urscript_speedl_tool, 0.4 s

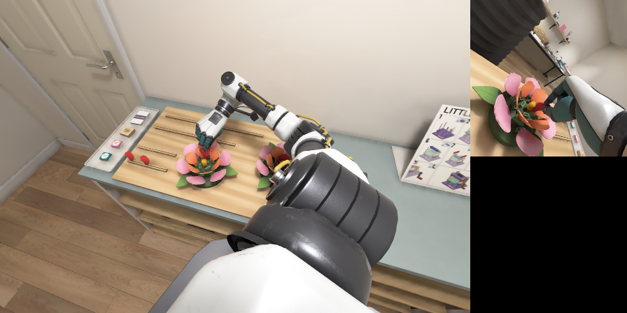R -108 557 459, -39 90 -20, -43 -37 -82, 0, tips 15 40 124, 16 53 126, 6 45 63, -10 43 56, -22 42 51. Base. Head -53 53. Camera 691, 0 80 60, 100 0 0

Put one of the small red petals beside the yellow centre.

speedl(in_tool([0.002, -0.005, 0.016, 0.00, 0.00, 0.00]), a=5)
rq_move(255)
set_thumb([0.000, 0.000, 0.000])
set_index([0.000, 0.000, 0.000])
set_middle([0.000, 0.000, 0.000])
set_ring([0.000, 0.000, 0.000])
set_little([0.000, 0.000, 0.000])
set_base([0.000, 0.000, 0.000])
set_head([0.00, 0.00])
